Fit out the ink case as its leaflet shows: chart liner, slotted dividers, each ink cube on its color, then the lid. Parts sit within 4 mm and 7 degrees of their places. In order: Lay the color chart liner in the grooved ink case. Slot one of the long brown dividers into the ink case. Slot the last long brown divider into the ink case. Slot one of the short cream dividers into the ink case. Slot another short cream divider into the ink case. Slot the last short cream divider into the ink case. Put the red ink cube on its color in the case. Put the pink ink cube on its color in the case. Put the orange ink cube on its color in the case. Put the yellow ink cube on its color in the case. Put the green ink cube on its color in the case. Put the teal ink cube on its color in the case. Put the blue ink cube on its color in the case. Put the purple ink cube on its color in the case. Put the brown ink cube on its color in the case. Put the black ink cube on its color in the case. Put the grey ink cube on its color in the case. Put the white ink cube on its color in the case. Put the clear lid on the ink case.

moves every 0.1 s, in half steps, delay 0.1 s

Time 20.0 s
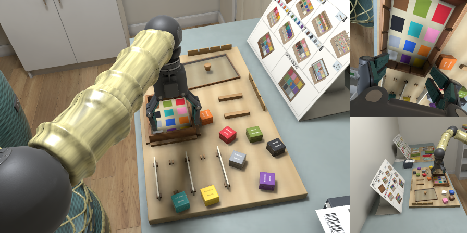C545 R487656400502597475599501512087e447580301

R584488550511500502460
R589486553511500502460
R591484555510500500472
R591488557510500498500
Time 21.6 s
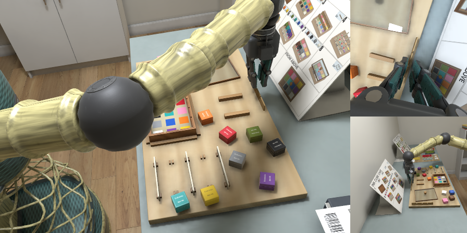C545 R545654433500600499599500512016e469588341

R500500500
hold
R498502500
R500514500500500502500
R500526500
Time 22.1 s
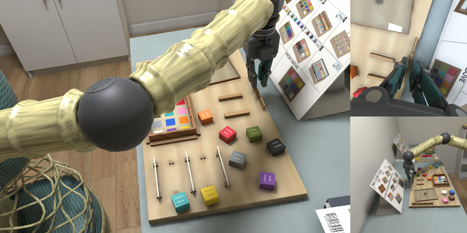C545 R545654433500600499599500512016e469588341

R500532500
R498526500
R498516500
R500510502
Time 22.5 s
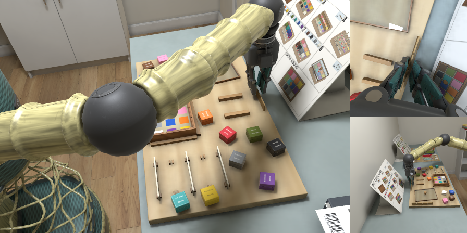C545 R545660433499600499599501512016e470591341

R500506502
hold
R498500500500500500484
hold
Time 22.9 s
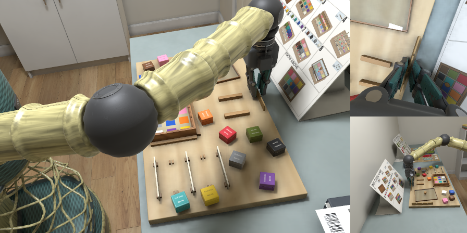C545 R545662433499600499599501512016e470591341

R500498500
hold
hold
hold
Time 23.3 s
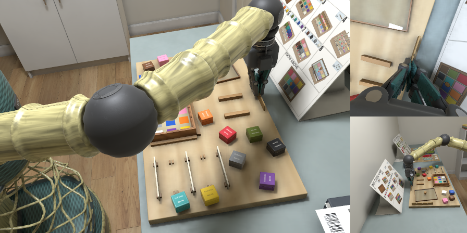C545 R545662433499600499599501512002e470591341

R498488500
R498476500
R500460500
R494450499
